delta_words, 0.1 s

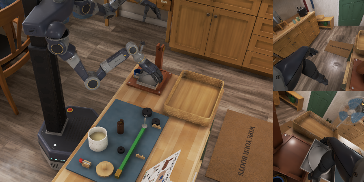R 132 1326 1586, 7 99 15, 91 0 -41, 96, tips 16 -20 119, 21 115 120, 4 114 122, -12 114 118, -28 103 103. L 136 1158 1984, 13 95 -30, -90 -1 -43, 96, tips 15 12 123, 21 -106 124, 4 -106 125, -13 -107 122, -28 -104 102. Base. Camera 1450, 2 68 74, 100 -3 0

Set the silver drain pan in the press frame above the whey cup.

R right 15 up 2 away 52 tipaway 0t497517504i500487505m500490502r500493503l500501500 L right 0
